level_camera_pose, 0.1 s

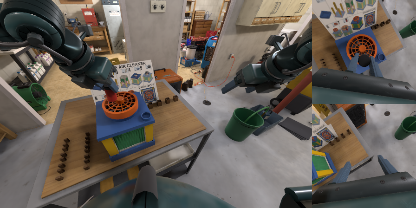R 289 220 327, -3 84 54, 100 1 5, 80. L -152 197 305, 12 87 48, 97 1 -25, 31. Base. Head -4 41. Camera 550, 0 66 75, 100 0 0
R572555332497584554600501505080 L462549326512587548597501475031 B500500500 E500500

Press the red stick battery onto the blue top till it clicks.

L475551326509587549598501481001
